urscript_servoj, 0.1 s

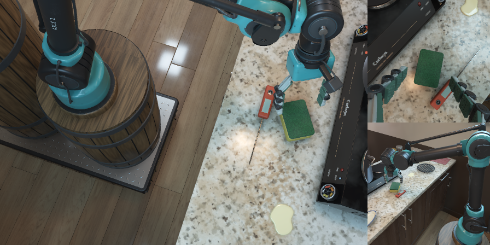R joints -12 12 111 -18 82 -106, 808 9 81, 20 -27 -94, -87 -49 -4, 90. Camera 649 -373 905, -10 29 -95, 95 32 0
servoj([-0.2131, 0.2045, 1.9421, -0.3166, 1.4292, -1.8436])
rq_move(57)

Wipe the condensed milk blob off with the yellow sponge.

servoj([-0.1969, 0.2426, 2.0207, -0.3132, 1.4254, -1.8602])
